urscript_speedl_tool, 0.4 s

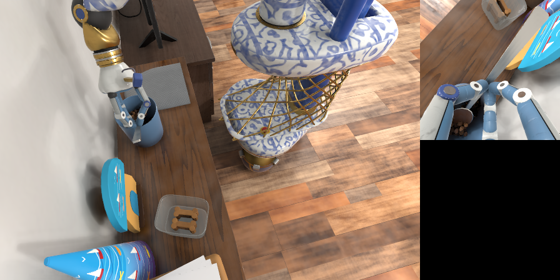R -214 481 341, 15 85 -50, -93 -5 -36, 0, tips 0 -12 145, 4 4 146, -6 4 146. Camera 633, -3 86 51, 100 4 0

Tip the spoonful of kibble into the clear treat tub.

speedl(in_tool([0.027, 0.001, 0.012, 0.02, -0.41, -0.01]), a=5)
rq_move(188)
set_thumb([0.000, 0.000, 0.000])
set_index([0.000, 0.000, 0.000])
set_middle([0.000, 0.000, 0.000])
